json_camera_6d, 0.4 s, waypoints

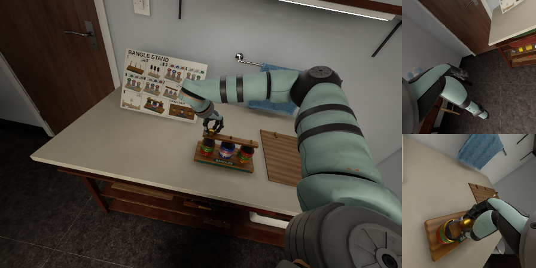R 37 -12 607, -14 74 66, 90 -17 39, 17, tips 7 24 104, 19 53 105, 4 56 105. L -480 210 -8, -14 74 66, 58 60 -55, 81, tips 13 10 103, 18 -89 104, 3 -90 105. Base. Head -37 31. Camera 522, 14 -74 -66
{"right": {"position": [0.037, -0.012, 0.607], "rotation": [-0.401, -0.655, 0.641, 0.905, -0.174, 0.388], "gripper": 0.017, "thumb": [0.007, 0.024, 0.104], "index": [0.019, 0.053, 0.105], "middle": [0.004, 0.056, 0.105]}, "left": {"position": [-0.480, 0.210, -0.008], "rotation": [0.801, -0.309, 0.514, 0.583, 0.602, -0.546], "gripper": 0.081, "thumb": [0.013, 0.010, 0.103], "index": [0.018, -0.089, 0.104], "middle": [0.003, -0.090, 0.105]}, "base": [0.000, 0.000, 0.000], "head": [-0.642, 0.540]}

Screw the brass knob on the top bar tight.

{"right": {"position": [0.038, -0.010, 0.605], "rotation": [-0.447, -0.644, 0.620, 0.883, -0.208, 0.421], "gripper": 0.003, "thumb": [0.015, 0.037, 0.099], "index": [0.018, 0.046, 0.102], "middle": [0.004, 0.051, 0.103]}, "left": {"position": [-0.479, 0.211, -0.009], "rotation": [0.801, -0.309, 0.513, 0.582, 0.602, -0.546], "gripper": 0.081, "thumb": [0.013, 0.010, 0.103], "index": [0.018, -0.089, 0.104], "middle": [0.003, -0.090, 0.105]}, "base": [0.000, 0.000, 0.000], "head": [-0.640, 0.541]}
